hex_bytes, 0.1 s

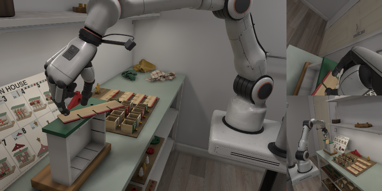R -184 290 596, -6 95 30, -64 19 -74, 23, tips 21 36 176, 22 98 178, 9 62 105, -14 57 94, -30 56 84. Base. Camera 1427, 3 38 92, 100 -7 0

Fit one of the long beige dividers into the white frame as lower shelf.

8907B380F8F76B0694D49800800800800800800800800800800800800800800800800800800
